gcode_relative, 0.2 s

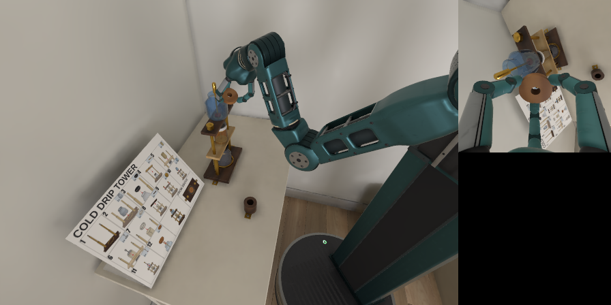R 337 -449 1123, 23 -41 -88, 8 91 -41, 52, tips 0 -32 152, 31 18 152, -30 17 152. Base. Camera 495 161 1474, -16 -70 -70, -96 28 -7

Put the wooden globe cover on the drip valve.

G91 G1 X11.0 Y-26.1 Z30.6 A9.1 B5.1 C1.3 S37.0
